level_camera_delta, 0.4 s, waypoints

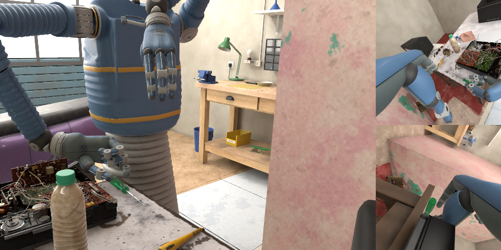R -225 415 955, 66 20 -72, 74 -1 68, 18, tips 26 44 198, 28 106 200, 11 70 119, -18 64 106. L -114 147 1047, 0 100 0, -19 0 98, 154, tips 26 17 196, 37 -167 198, 7 -168 200, -22 -169 194. Camera 464, 1 25 97, 100 -2 0

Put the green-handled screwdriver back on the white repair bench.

R499417520500500499501t500500500i500500500m500499499r500500500 L500500500500500500500
